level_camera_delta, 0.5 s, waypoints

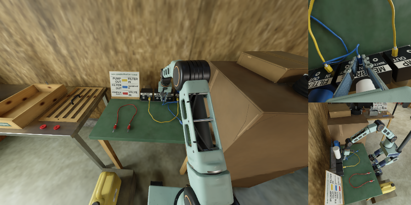R 83 554 699, 2 96 28, -100 0 5, 17. Base. Head 3 41. Camera 615, 0 65 76, 100 0 0

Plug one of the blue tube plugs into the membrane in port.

R500499515505500501483 B500500500 E499500
